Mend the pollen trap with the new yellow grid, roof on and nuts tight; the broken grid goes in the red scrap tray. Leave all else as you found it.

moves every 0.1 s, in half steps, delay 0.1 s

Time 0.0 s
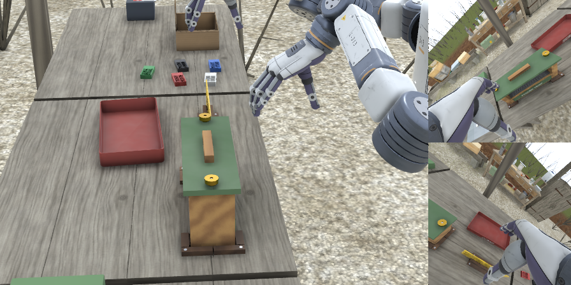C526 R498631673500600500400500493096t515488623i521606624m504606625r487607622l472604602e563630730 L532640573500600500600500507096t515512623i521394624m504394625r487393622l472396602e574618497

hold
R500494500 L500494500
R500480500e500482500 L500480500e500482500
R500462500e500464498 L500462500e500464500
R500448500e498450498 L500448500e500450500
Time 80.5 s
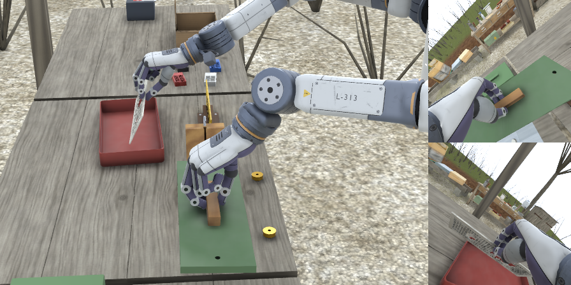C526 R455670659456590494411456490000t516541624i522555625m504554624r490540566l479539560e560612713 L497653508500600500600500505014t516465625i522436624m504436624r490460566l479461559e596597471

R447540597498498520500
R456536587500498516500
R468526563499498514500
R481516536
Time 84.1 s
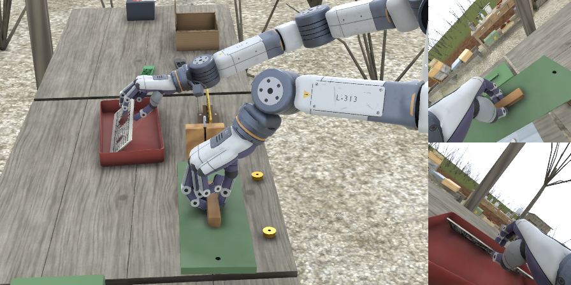C526 R442693683442581491420441488022t516529624i522566625m505566624r490540566l479539560e565644711 L497653508500600500600500505014t516466625i522436624m504436624r490460566l479461559e596597471

Rm501500500
hold
Rm500501500e504512498
hold
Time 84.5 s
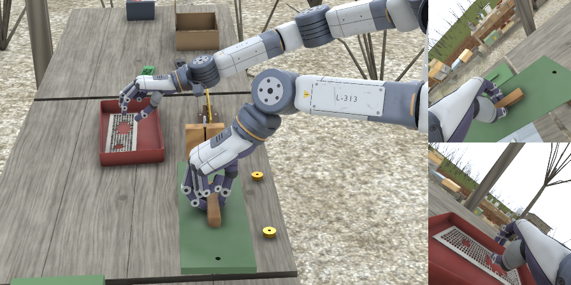C526 R442693683442581491420441488025t516526624i523567626m506566625r490540566l479539560e565644711 L497653508500600500600500505014t516466625i522436624m504436624r490460566l479461559e596597471

Re508520495
hold
Re506520495
hold
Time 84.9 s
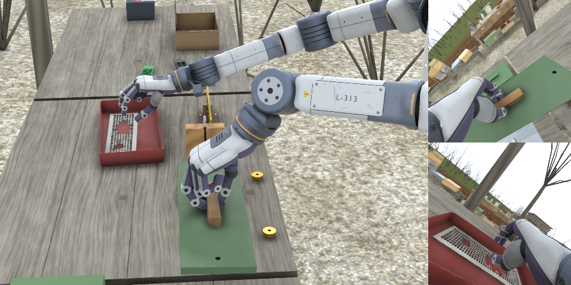C526 R442693683442581491420441488026t516526624i523567626m506567625r490540566l479539560e566647710 L497653508500600500600500505014t516466625i522436624m504436624r490460566l479461559e596597471

Re506518495
hold
Re507520493
Re507522491
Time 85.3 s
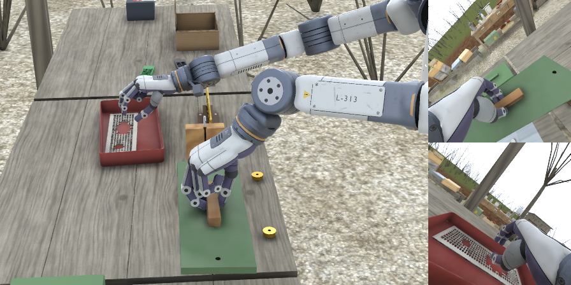C526 R442693683442581491420441488026t516526624i523567626m506567625r490540566l479539560e567650709 L497653508500600500600500505014t516466625i522436624m504436624r490460566l479461559e596597471

Re507524489
Re505522489
Re507524487
Re507526485
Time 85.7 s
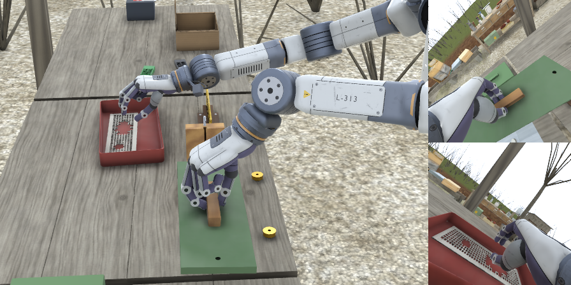C526 R442693683442581491420441488026t516526624i523567626m506567625r490540566l479539560e568654708 L497653508500600500600500505014t516466625i522436624m504436624r490460566l479461559e596597471

Re506528483
Re506532479
Re508536475
Re507536469
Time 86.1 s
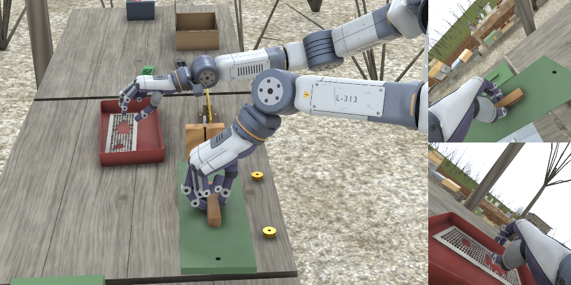C526 R442693683442581491420441488026t516526624i523567626m506567625r490540566l479539560e570659705 L498653508500600500600500505014t516466625i522436624m504436624r490460566l479461559e596597471

R498500500500500498500e503532466
R492502501501500494500e491514471
R490506501503500488500
R492512501502500484500
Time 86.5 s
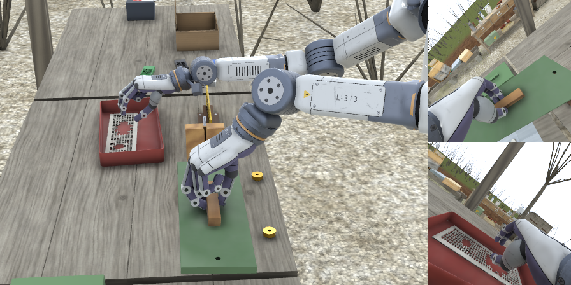C526 R442693683444582491419443487026t516526624i523567626m506567625r490540566l479539560e570665699 L498653508500600500600500505014t516466625i522436624m504436624r490460566l479461559e596597471

R498514502502500482500
R500516502502500482500
R500510500504500484500
R500512498504500484500
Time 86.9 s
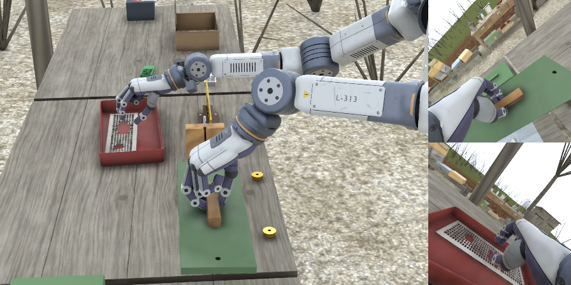C526 R441696683454589492412454487026t516526624i523567626m506567625r490540566l479539560e566662697 L497653508500600500600500505014t516466625i522436624m504436624r490460566l479461559e596597471

R500510498502500482500
R500510502502500482500
R500508502502500482500
R502510502502500484500
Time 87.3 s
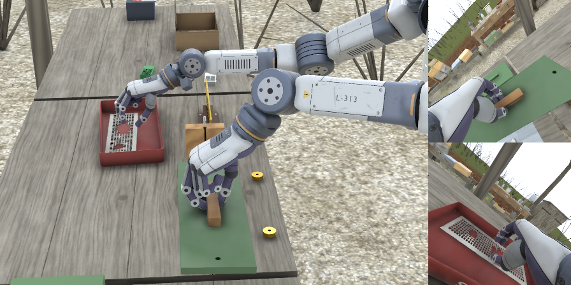C526 R442698683465593494408464486026t516526624i523567626m506567625r490540566l479539560e563659695 L497653508500600500600500505014t516466625i522436624m504436624r490460566l479461559e596597471

R502510500502500484500
R502510500504500484500
R504510500504500482500
R514510503502500484500
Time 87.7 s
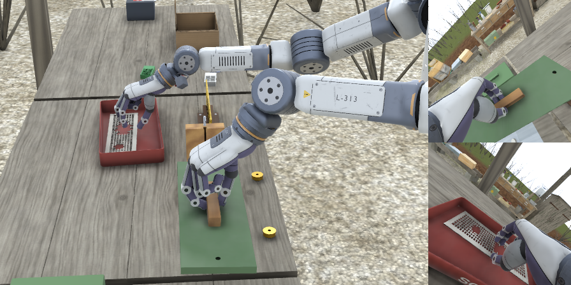C526 R442701683476597496404475485026t516526624i523567626m506567625r490540566l479539560e559656693 L497653508500600500600500505014t516466625i522436624m504436624r490460566l479461559e596597471

R522506504503500486500
R527490506501500488500
R522468504501500492500
R514446503
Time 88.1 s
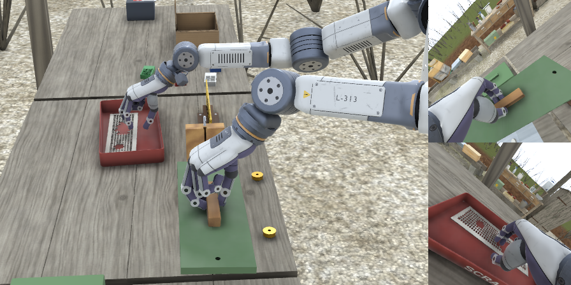C526 R446701683484599497403484485026t516526624i523567626m506567625r490540566l479539560e559654693 L497653508500600500600500505014t516466625i522436624m504436624r490460566l479461559e596597471

R514434503500502498500
R533428511500502496500
R560434518499504494500
R585444526501504492500
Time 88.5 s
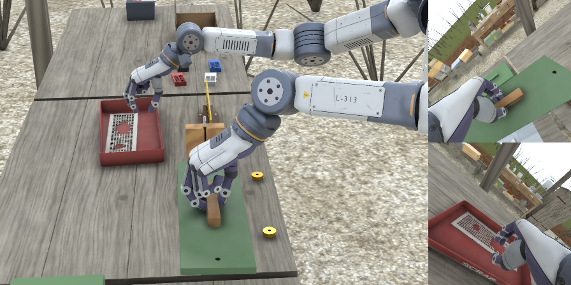C526 R450690684486599498402486486026t516526624i523567626m506567625r490540566l479539560e561653699 L497653508500600500600500505014t516466625i522436624m504436624r490460566l479461559e596597471

R597454529501506490500
R605462530501506488500
R607470530499506488500
R609474532499506490500
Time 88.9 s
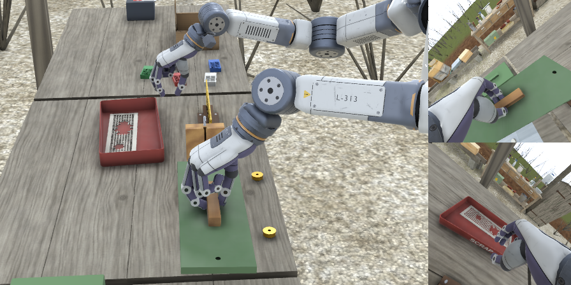C526 R470680690493600499401493490026t516526624i523567626m506567625r490540566l479539560e573653713 L497653508500600500600500505014t516466625i522436624m504436624r490460566l479461559e596597471

R605484532501506490500
R591500528501506490500e570474556
R570518520499504492500
R539526510
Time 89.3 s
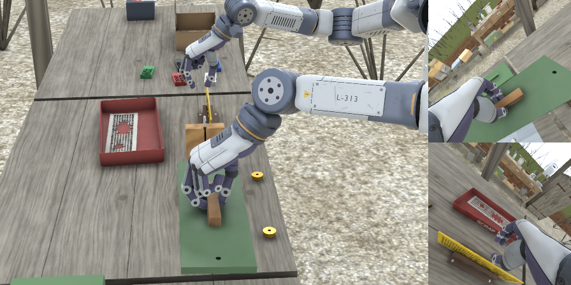C526 R489677696498600500400498494026t516526624i523567626m506567625r490540566l479539560e588650726 L498653508500600500600500505014t516466625i522436624m504436624r490460566l479461559e596597471

R514522505
R500514500500500498500
R498508500 L500498500
hold
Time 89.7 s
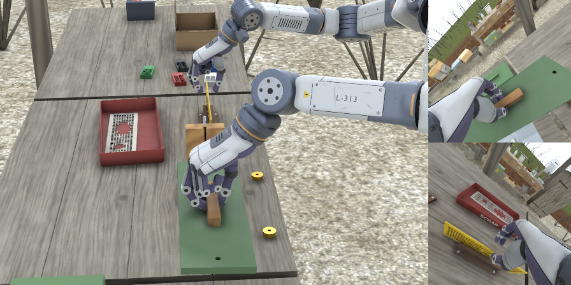C526 R492681697500600500400500494026t516526624i523567626m506567625r490540566l479539560e593648729 L497653508500600500600500505014t516466625i522436624m504436624r490460566l479461559e596597471

hold
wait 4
R500502502
hold
hold
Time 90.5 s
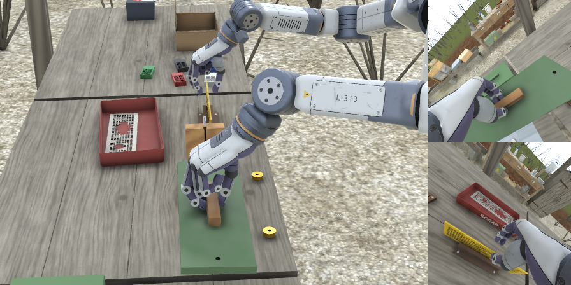C526 R492682697500600500400500494026t516526624i523567626m506567625r490540566l479539560e592649728 L498653508500600500600500505014t516466625i522436624m504436624r490460566l479461559e596597471

hold
R504516500
R508534497
R508542497
R504536500
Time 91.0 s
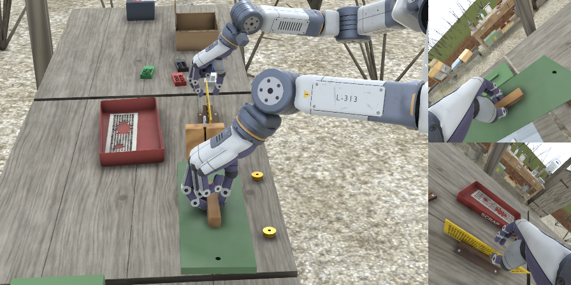C526 R493685697500600500400500494026t516526624i523567626m506567625r490540566l479539560e593649728 L498653508500600500600500505014t516466625i522436624m504436624r490460566l479461559e596597471

R500522500
R500510500
hold
hold
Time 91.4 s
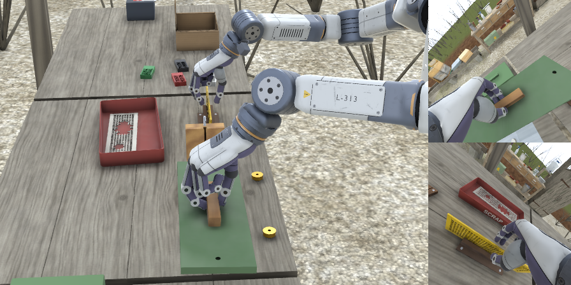C526 R493690697500600500400500494026t516526624i523567626m506567625r490540566l479539560e594651728 L497653508500600500600500505014t516466625i522436624m504436624r490460566l479461559e596597471

Rt500509500i499496500m498495500
hold
Rt500509500i499496500m498495500
Rt501511499i499495500m500494499
Ri499495499m500494498
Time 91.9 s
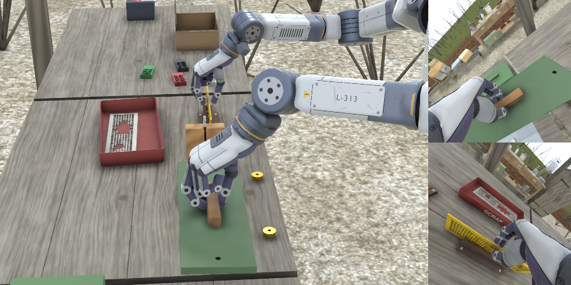C526 R493689697500600500400500494013t516535625i522563626m504562625r490540566l479539560e594651728 L498653508500600500600500505014t516466625i522436624m504436624r490460566l479461559e596597471

Ri499494499m500493498
Ri499493498m500494498
Rt500503498m500494498
Ri500493498m501493497
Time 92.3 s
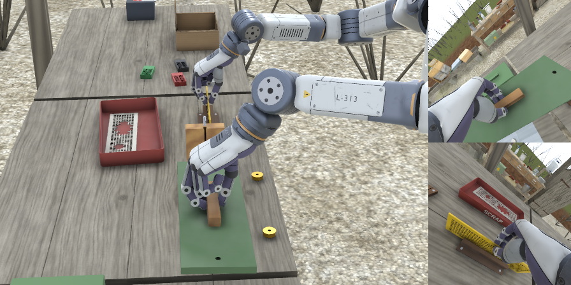C526 R493689697500600500400500494001t516541624i521558625m504557624r490540566l479539560e594651728 L498653508500600500600500505014t516466625i522436624m504436624r490460566l479461559e596597471

Rt499504498i500493498m501493497
Rt499508496i500493497m501493496
Rt500512496i499492497m500492496
Rt500516495i499492497m500492496
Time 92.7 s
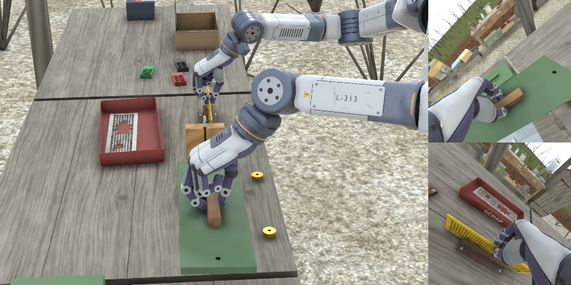C526 R493689697500600500400500494000t516539624i521553624m505553623r490540566l479539560e594651728 L497653508500600500600500505014t516466625i522436624m504436624r490460566l479461559e596597471

R500492500
R500478500
R500464500t499507498i499495498m501495498
R502458500t499510496i499493497m501493496
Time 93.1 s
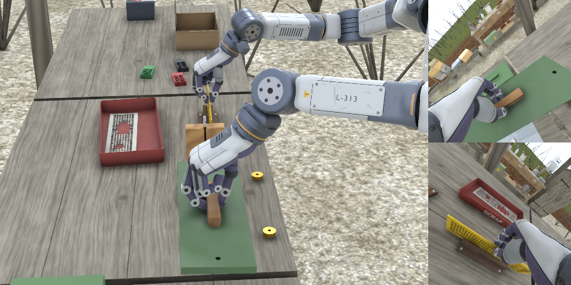C526 R493688696500600500400500494000t516540624i521553624m504553623r490540566l479539560e594651728 L497653508500600500600500505014t516466625i522436624m504436624r490460566l479461559e596597471

R502444498t500513495i499492496
R499424494t500516494m500492496
R500406480t501519492m500492495
R500398460
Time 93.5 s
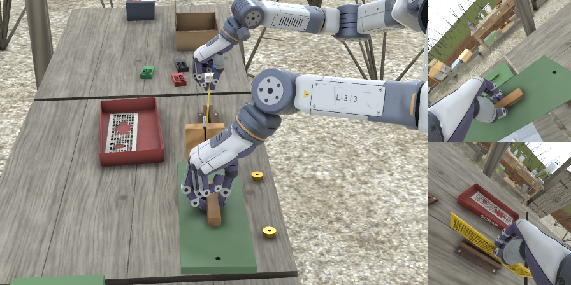C526 R493680696500600500400500494000t515539624i520553624m505552623r490540566l479539560e592647729 L497653508500600500600500505014t516466625i522436624m504436624r490460566l479461559e596597471

R502400436
R500412416
R501430400
R501448387
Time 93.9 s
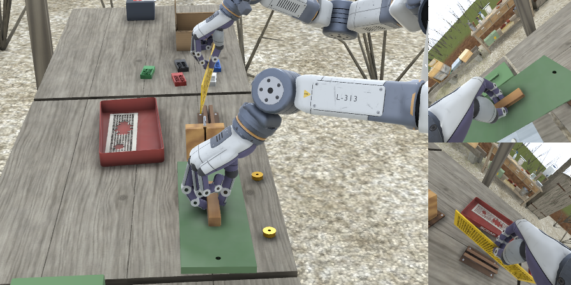C526 R493659685500600500400500495000t516540624i520554624m505551622r490540566l479539560e583645725 L498653508500600500600500505014t516466625i522436624m504436624r490460566l479461559e596597471

R501460383
R501470379
R501474377
R503478377
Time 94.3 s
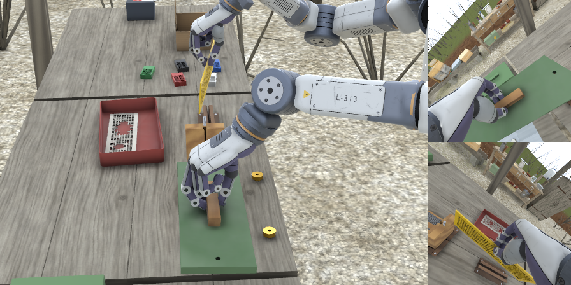C526 R493650663500600500400500495000t516540624i520554624m505551622r490540566l479539560e569645714 L497653508500600500600500505014t516466625i522436624m504436624r490460566l479461559e596597471

R503478377
R501476377502500498500
R501476377
R501476377e447478411
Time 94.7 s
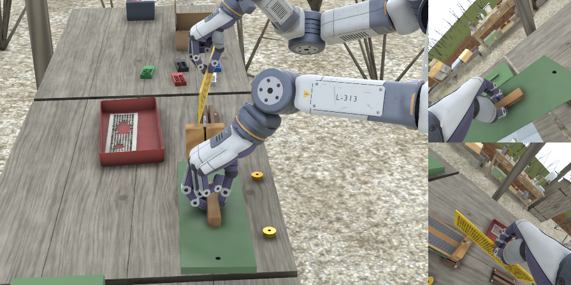C526 R494646640500600500400500494000t516540624i520554624m505551622r490540566l479539560e556645698 L497653508500600500600500505014t516466625i522436624m504436624r490460566l479461559e596597471

R503478377e455478410
R502478375e459474403
R502484375e466478399
R502494375e471466408
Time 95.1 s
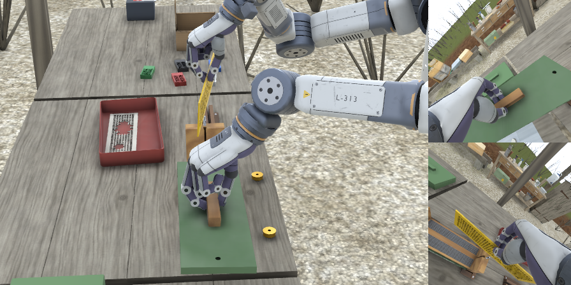C526 R494641616501600501400501495000t516540624i520554624m505551622r490540566l479539560e547640679 L497653508500600500600500505014t516466625i522436624m504436624r490460566l479461559e596597471

R501510387e480462436
R502534413e487464465
R501544446e493476487
R500540476e498490504
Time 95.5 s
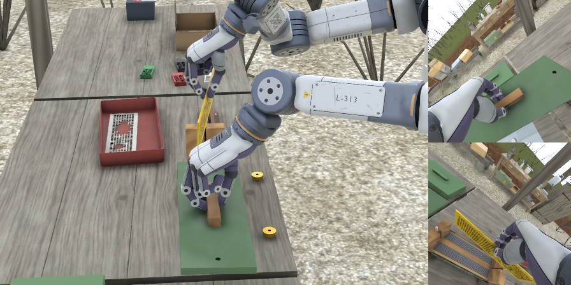C526 R494643594501600501400501495000t516540624i520554624m505551622r490540566l479539560e542633665 L497653507500600500600500505014t516466625i522436624m504436624r490460566l479461559e596597471

R500524496e501498510
R500514502e501500508
R502508502
hold
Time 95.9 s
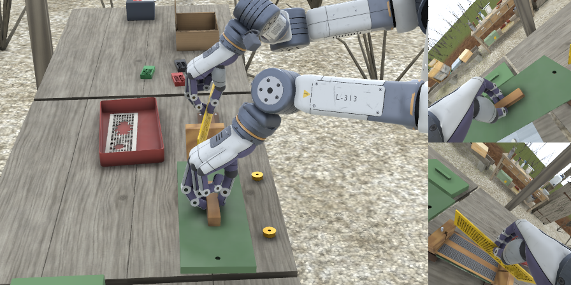C526 R494649591501600501400501495000t516540624i520554624m505551622r490540566l479539560e542632666 L497653508500600500600500505014t516466625i522436624m504436624r490460566l479461559e596597471

hold
hold
hold
R500502500500496498500
R500504500500494498500
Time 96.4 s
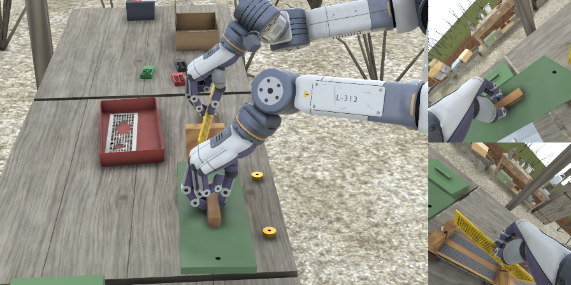C526 R494650591501600501400501494000t516540624i520554624m505551622r490540566l479539560e542632666 L497653508500600500600500505014t516466625i522436624m504436624r490460566l479461559e596597471

R498506500500492496500
R498506500500492496500
R500506500502492496500
R500506498502490496500
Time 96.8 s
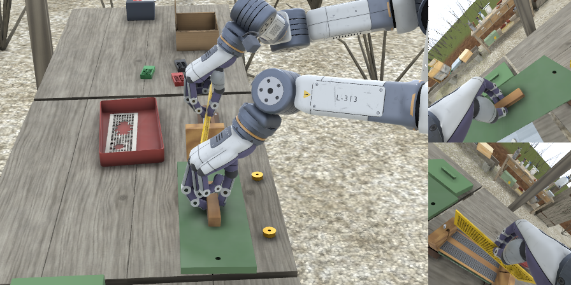C526 R494651591503600501401503489000t516540624i520554624m505551622r490540566l479539560e542633667 L497653508500600500600500505014t516466625i522436624m504436624r490460566l479461559e596597471

R500506498502490498500
R500506498500492498500
R500506500500492496500
R498506500500492496500
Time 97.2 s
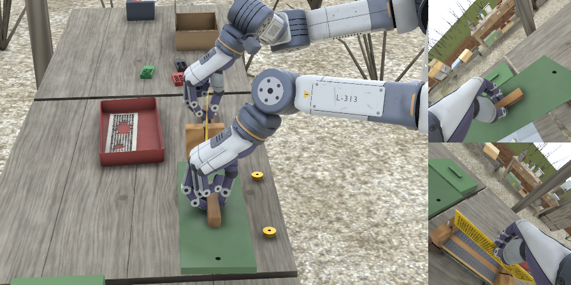C526 R494652591505600502401505484000t516540624i520554624m505551622r490540566l479539560e542633667 L497653508500600500600500505014t516466625i522436624m504436624r490460566l479461559e596597471

R498504500502492496500
R500506500502492498500
R500508500500494498500
R500510500
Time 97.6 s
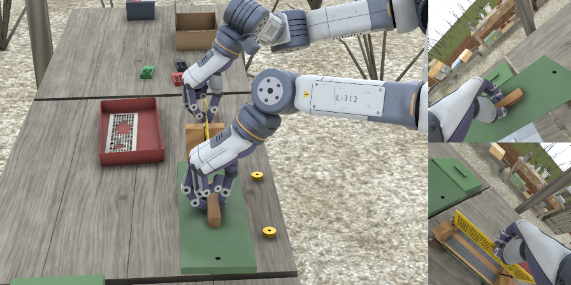C526 R493653591508600503403508478000t516540624i520554624m505551622r490540566l479539560e542633667 L497653508500600500600500505014t516466625i522436624m504436624r490460566l479461559e596597471

R500512500
R500512500
R502514500
R502512500
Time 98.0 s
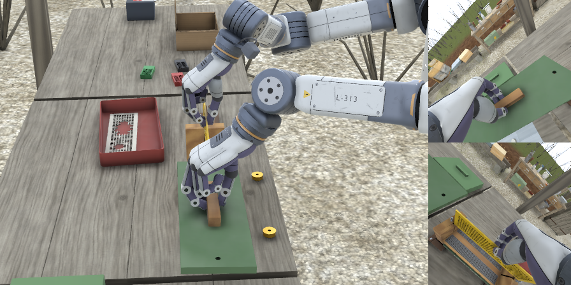C526 R493656591508600502403508477000t516540624i520554624m505551622r490540566l479539560e543635668 L497653508500600500600500505014t516466625i522436624m504436624r490460566l479461559e596597471

R502512498
R501510494
R501510492
R500508496
